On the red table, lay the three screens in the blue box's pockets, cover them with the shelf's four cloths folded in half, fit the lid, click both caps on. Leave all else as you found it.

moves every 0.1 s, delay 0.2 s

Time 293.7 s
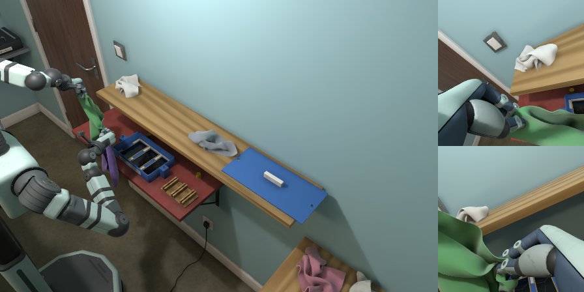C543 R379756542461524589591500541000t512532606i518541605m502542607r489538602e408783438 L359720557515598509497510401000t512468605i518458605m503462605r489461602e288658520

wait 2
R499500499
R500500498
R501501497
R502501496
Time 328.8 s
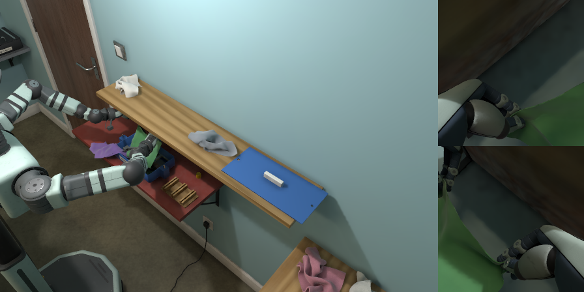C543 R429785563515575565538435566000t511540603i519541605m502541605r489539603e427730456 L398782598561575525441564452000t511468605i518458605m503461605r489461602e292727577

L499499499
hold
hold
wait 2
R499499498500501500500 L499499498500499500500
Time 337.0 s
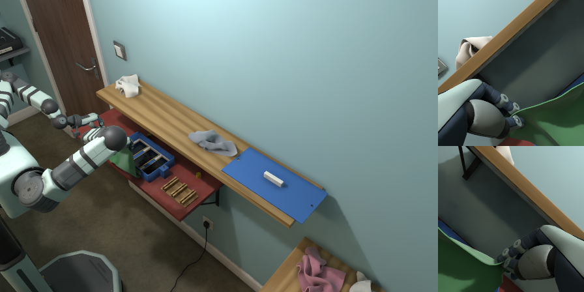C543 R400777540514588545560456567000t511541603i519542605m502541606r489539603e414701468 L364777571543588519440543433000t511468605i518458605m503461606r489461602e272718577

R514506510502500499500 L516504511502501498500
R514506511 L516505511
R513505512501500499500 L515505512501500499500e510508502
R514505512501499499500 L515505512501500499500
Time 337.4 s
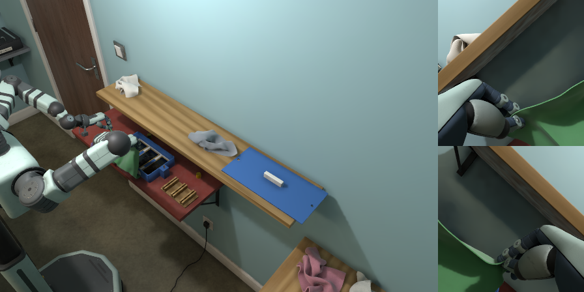C543 R406780545516587547559453566000t511541603i519541605m502541606r489539603e417704466 L371780577545587521441547434000t511468605i518458605m503461606r489461602e272723577

R515505512 L515506512
R515505512501500500500 L516506512
R515506512 L516506512
R515506512e501509504 L515506512
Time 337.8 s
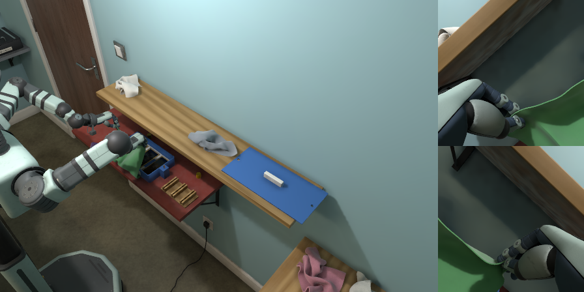C543 R413783552516586548558452566000t511541603i519541605m502541606r489539603e417705466 L378783583546586522441547434000t511468605i518458605m503461605r489461602e277725578

R515506512 L515505512
R514506511 L514505511
R512505510 L513505509
R510503507 L510504507
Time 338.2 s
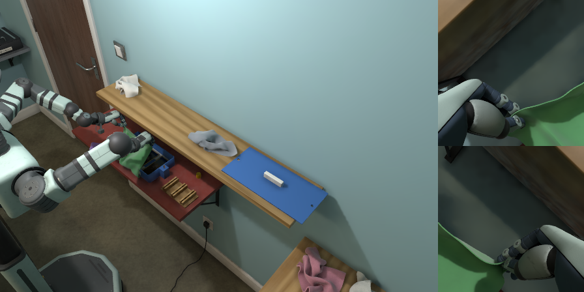C543 R420786558516586548558452566000t510541603i519541605m502541606r489539603e417708468 L385786589546586521441547434000t511468605i518458605m503461605r489461602e283726578

R507502505 L507502506
R504501502 L504500503
R501500501
L500499499
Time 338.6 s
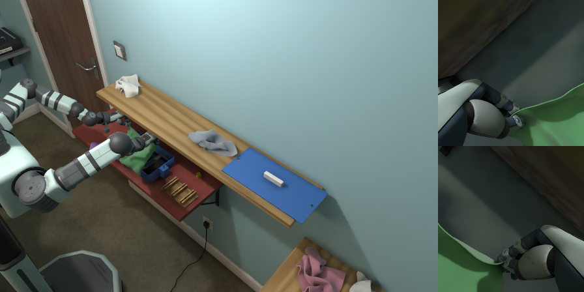C543 R424788561516586548558452566000t510541603i519541605m502541606r489539603e416710470 L389788592546586522441547434000t511468605i518458605m503461605r489461602e287727578

hold
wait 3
R500499499 L500499499
R501499499 L500500500501500499500
R502500501 L502500502
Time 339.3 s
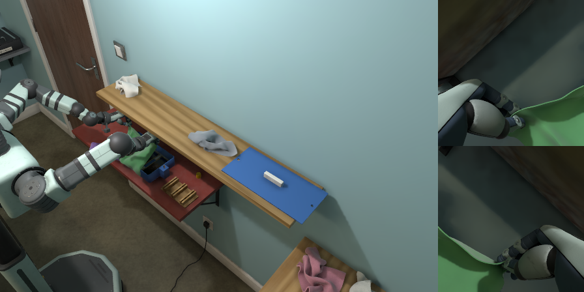C543 R424788561516586548558452566000t510541603i519541605m502541606r489539603e416710471 L389788592546586522441548434000t511468605i518458605m503461605r489461602e288727578

R504502502501499499500 L504501503501501499500
R506503504502498498500 L507503505501501499500
R509504507 L509504507502501499500
R510504508502498498500 L510504508502502498500
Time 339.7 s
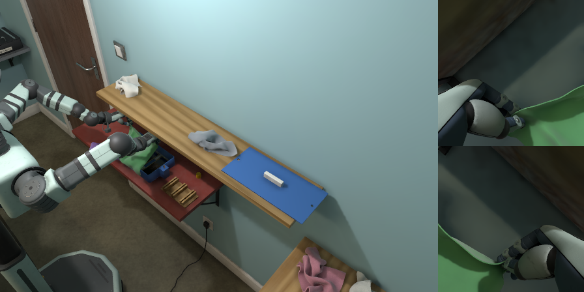C543 R426789563517585549557451566000t510541603i519541605m502541606r489539603e416711471 L390789594547585522442549435000t511468605i518458605m503461605r489461602e289727578

R510504508503498498500 L511505509502502497500
R510505508503498498500e498507504 L511505510503501498500e511511498
R511505509502498498500e498513507 L511505510503501498500
R511505509502499498500 L511505509502501497500
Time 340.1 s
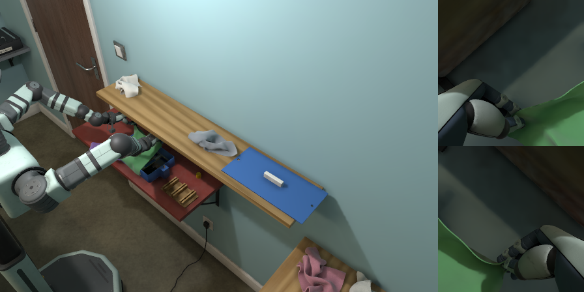C543 R430791567517583552554448566000t510541603i519541605m502541606r489539603e415714473 L395791598550583524442553438000t511468605i518458605m503461605r489461602e293729577

R510506509503499498500 L510506509502501497500
R510506509503499498500 L510505510503501498500
R510507508503500498500 L510506510503500498500
R509508508503500497500 L510506509503500497500
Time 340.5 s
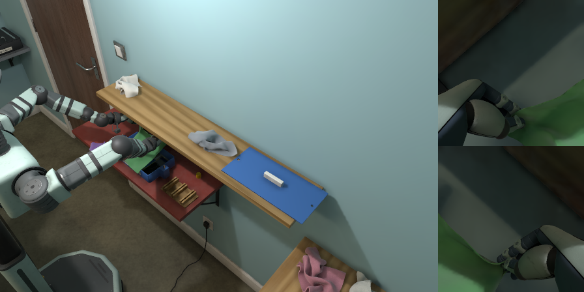C543 R435794571519581555551444565000t510541603i519541605m502541606r489539603e414719476 L400794603553581526443556441000t511468605i518458605m503461605r489461602e297734576

R508506508503500497500 L509506507503500497500
R506504506 L506504506
R504503503502500499500 L504502504501500499500
R502502501 L502500501501500499500
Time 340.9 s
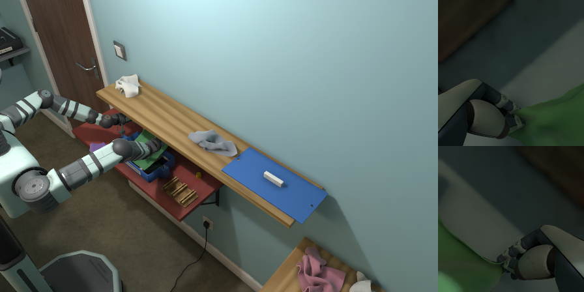C543 R439797576521578558549440563000t510541603i519541605m502541606r489539603e413726479 L405797608556578529444561443000t511468605i518458605m503461605r489461602e303738574

L501499500
L500499500
hold
hold
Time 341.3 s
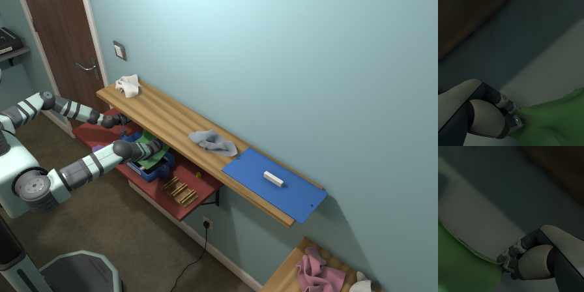C543 R440798576522577560549439562000t510541603i519541605m502541606r489539603e412728480 L406797609557577529445562444000t511468605i518458605m503461605r489461602e304739573

hold
hold
hold
hold
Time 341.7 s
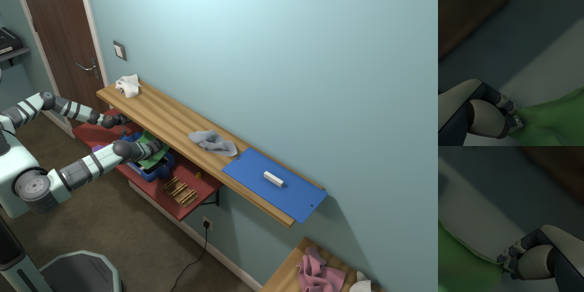C543 R440798577522577560549439562000t510541603i519541605m502541606r489539603e412728480 L406798609557577529445562444000t511468605i518458605m503461605r489461602e304739573

hold
hold
hold
hold
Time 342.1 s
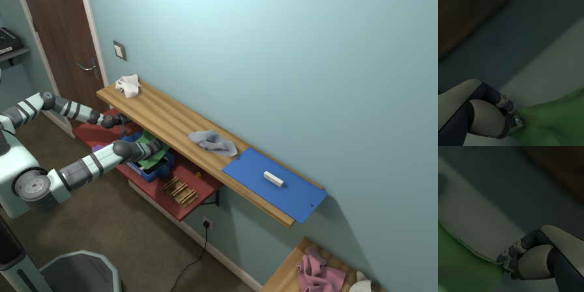C543 R440798577522577560549439562000t510541603i519541605m502541606r489539603e412728480 L406797609557577529445562444000t511468605i518458605m503461605r489461602e304739573

hold
L499499498
R499499498 L498499498
R497499497499500500500 L497499497500500501500
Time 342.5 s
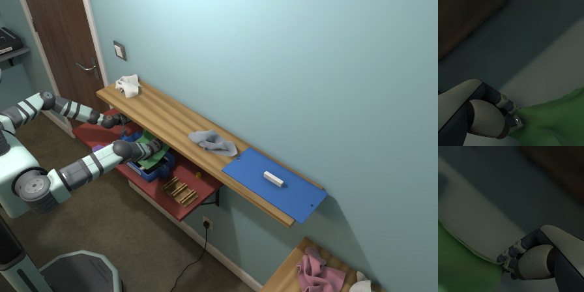C543 R440798577522577560549439562000t510541603i519541605m502541606r489539603e412728480 L406797609557577529445562444000t511468605i518458605m503461605r489461602e304739573

R496500495498500500500 L495500495
R494500494498500500500 L493501492500500502500
R492501492497500500500 L491502490500500503500
R490502491497500501500 L489503489499500504500
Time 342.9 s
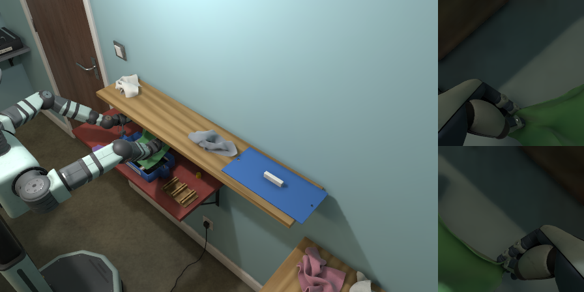C543 R439799575522579558549440563000t510541603i519541605m502541606r489539603e412727480 L405798608556578529444561443000t511468605i518458605m503461605r489461602e303739574

R490502490496500501500 L487504488498500505500
R490502489495500501500 L488503488498500505500
R489503489495500503500 L488504488497500505500
R489504489495500504500 L489504488496500505500
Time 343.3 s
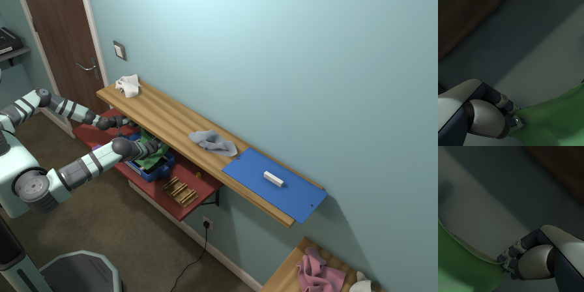C543 R435800572521582553550444566000t510541603i519541605m501541606r489539603e413724479 L400800603550582527441556442000t511468605i518458605m503461605r489461602e300736575

R489505489494500504500 L489504489495500505500
R489505489494500504500 L489505489495500505500
R489506489495500504500i496479489 L489506488496500505500
R489506489495500503500 L489506489496500505500e495502501
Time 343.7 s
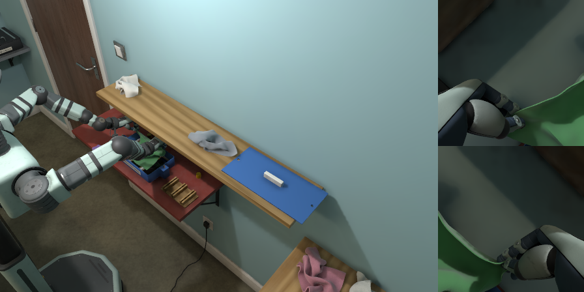C543 R430802567516587546553453571000t510541603i519541605m501541606r489539603e414721477 L395802598544587522437548439000t511468605i518458605m503461606r489461602e297734576

R489507489495500503500 L490506489496500504500
R489507489496500503500 L490506489497501503500
R490508488497500503500e503505498 L490507489497501503500
R491508489497500502500e503505497 L490507489497500504500
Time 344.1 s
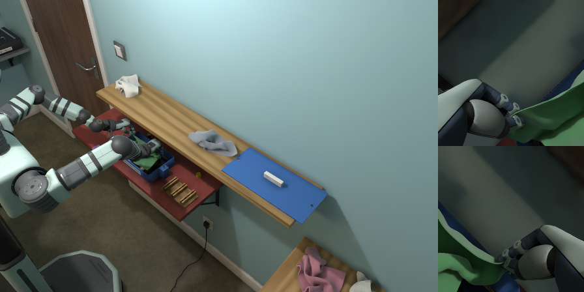C543 R425805563512591540555461574000t510541603i519542605m501541606r489539603e414719477 L390805593539591517434540436000t511468605i518458605m503461606r489461602e294734577

R491510489497500502500 L491508490497500503500
R491510490497500502500 L492508491498500502500
R491511491497500502500 L491510491498500503500
R492510492498500502500 L492508492498500502500
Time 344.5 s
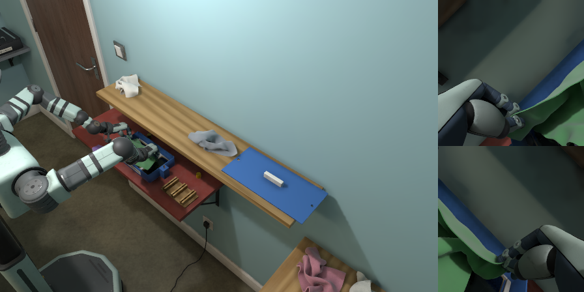C543 R421810558509593536556466575000t510541603i519542605m501541606r489539603e415720475 L386809589535593512432534435000t511468605i518458605m503461606r489461602e292734577

R493509492498500502500 L494507493499500502500
R495507494 L495506495499500501500
R496505495 L497504495499500501500
R497503497 L498502497
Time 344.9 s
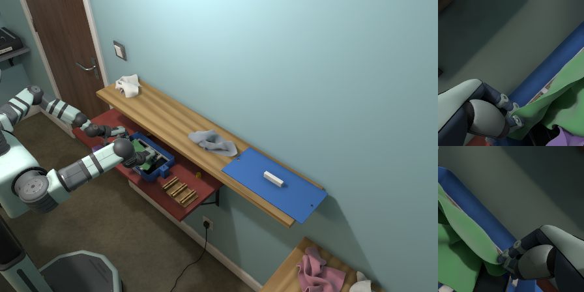C543 R418814555506594533557470576000t510541603i519542605m501541606r489539603e415722475 L383813586532594510431530434000t511467605i518458605m503461606r489461602e291735577

hold
hold
R500499499
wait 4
R499499498 L499499498
R499500497499500501500
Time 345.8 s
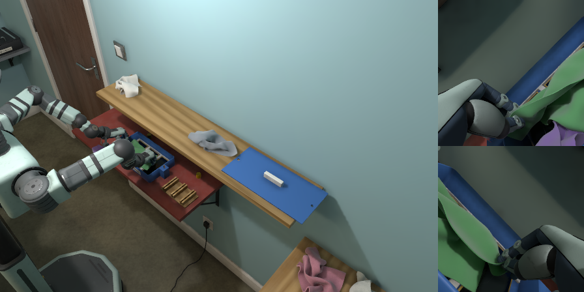C543 R417816554506594533557470576000t510541603i519542605m501541606r489539603e415723476 L382814586531595510431529434000t511467605i518458605m503461606r489461602e291735577

R498500496498500501500 L497500497499500501500
R496500495498500501500 L496500495498500502500
R495501493498500502500 L496500494498501502500
R496501493498500502500 L496500495498501501500
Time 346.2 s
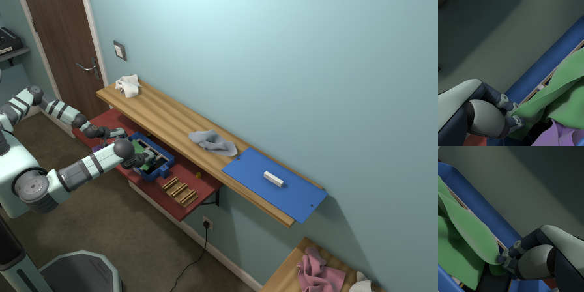C543 R417816553505595531558472577000t510541602i519542605m501541606r489539603e415723475 L382814585530595509431528433000t511467605i518458605m503461606r489461602e291735577

R497500496498500502500 L497500496499500501500
R498500498
hold
hold
